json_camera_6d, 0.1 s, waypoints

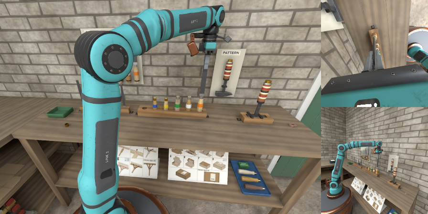R 241 -216 761, 1 87 49, -10 49 -87, 4. Camera 507, -1 -87 -49
{"arm": {"position": [0.241, -0.216, 0.761], "rotation": [0.995, 0.041, -0.092, -0.101, 0.491, -0.865], "gripper": 0.004}}

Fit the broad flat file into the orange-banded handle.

{"arm": {"position": [0.241, -0.210, 0.764], "rotation": [0.995, 0.037, -0.097, -0.102, 0.490, -0.865], "gripper": 0.034}}
